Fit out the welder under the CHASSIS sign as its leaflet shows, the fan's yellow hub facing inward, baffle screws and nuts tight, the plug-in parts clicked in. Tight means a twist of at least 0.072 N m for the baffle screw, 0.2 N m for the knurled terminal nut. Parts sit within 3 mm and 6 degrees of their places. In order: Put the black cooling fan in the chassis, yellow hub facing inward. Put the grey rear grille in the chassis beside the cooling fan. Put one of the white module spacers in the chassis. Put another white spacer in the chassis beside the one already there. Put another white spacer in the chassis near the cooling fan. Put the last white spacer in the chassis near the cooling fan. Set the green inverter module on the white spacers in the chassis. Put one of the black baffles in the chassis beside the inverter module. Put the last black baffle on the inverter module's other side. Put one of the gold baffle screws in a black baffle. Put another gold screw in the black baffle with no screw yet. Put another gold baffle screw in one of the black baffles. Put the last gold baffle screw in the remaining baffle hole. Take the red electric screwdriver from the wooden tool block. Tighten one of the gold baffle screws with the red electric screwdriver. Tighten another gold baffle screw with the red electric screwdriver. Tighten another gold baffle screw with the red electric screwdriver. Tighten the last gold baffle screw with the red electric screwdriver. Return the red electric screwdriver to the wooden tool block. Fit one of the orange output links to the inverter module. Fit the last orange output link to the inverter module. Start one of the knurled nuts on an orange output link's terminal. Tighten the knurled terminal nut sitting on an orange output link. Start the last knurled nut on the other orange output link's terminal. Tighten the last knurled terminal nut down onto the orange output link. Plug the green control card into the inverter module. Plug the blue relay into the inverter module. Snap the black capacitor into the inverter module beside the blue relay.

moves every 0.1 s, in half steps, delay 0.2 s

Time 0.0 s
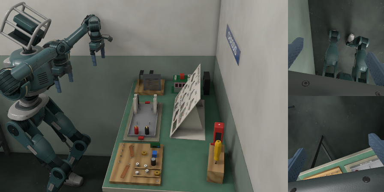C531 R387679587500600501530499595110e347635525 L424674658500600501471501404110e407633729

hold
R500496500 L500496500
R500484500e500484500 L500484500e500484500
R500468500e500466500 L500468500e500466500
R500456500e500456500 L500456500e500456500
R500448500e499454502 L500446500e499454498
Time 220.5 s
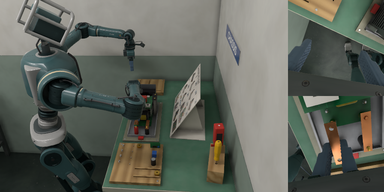C531 R479734580500600501599500489017e480664505 L470697680500600501511501401084e397635693

R500512500
R500514500
R500516500
R500512500
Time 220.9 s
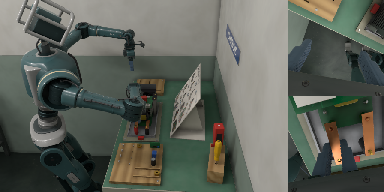C531 R479737580500600502599500489017e480665506 L470697680500600501511501401084e397635693

hold
hold
hold
hold
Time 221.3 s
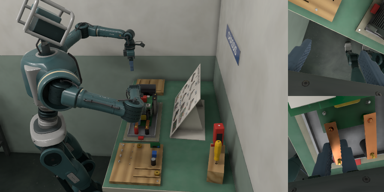C531 R479739580500600502599500489017e480666506 L470697680500600501511501401084e397635693

hold
R502498501
hold
hold
R502500501500500500510
R502500501500500500508
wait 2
R498496499
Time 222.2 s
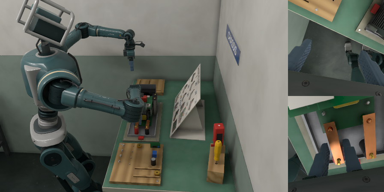C531 R479739580500600502599500489025e480666506 L470697680500600501511501401084e397635693

R499478498500498500500
R501460490500492500500
R502468465500476500500
R503486438500458500500
R505502424498446499500
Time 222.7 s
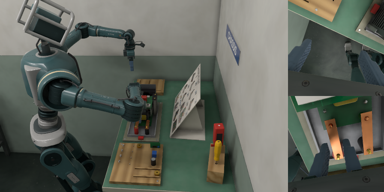C531 R479733578500600502600500494025e480663502 L470697680500600501511501401084e397635693

R505510420498444499500
R504514422498444499500
R505518420498442499512
R506518423498444499500e476482441
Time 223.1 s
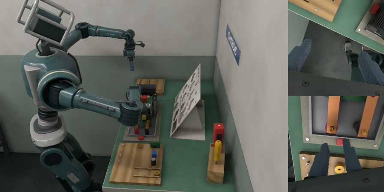C531 R480734561500600502594500533025e476660486 L470697680500600501511501401084e397635693

R505518424498448499500
R505514439498456499500
R502510457498468499500
R500504477498484499500
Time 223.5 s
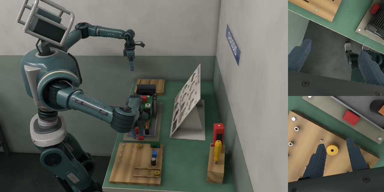C531 R481737545500600501574499567037e470657474 L470697680500600501511501401084e397636693

hold
hold
R500500500500500500500
hold
